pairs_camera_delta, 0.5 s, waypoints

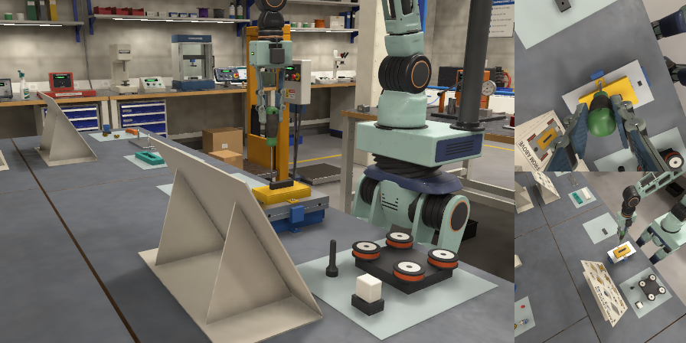R 35 -148 1190, 1 97 26, 93 -10 35, 31. Base. Camera 442, 0 -97 -26

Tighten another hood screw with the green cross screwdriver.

position x=-5 y=+1 z=-4 rotation rx=-0.2 ry=-62.0 rz=-16.5 grip=-31 | base forward=+0 left=+0 turn_left=+0.0
